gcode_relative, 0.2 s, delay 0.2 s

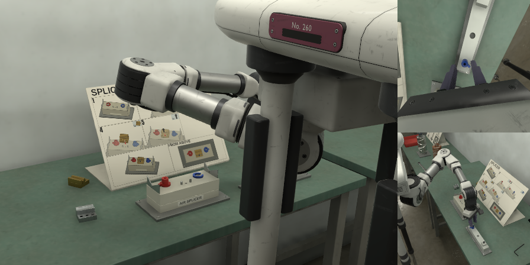R 567 -146 85, 8 -12 -99, -81 -58 0, 33. Base. Camera -458 577 595, 84 -43 -33, -45 -89 2

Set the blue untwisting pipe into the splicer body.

G91 G1 X-0.3 Y-0.5 Z-11.7 A0.0 B0.0 C0.0 S40.3
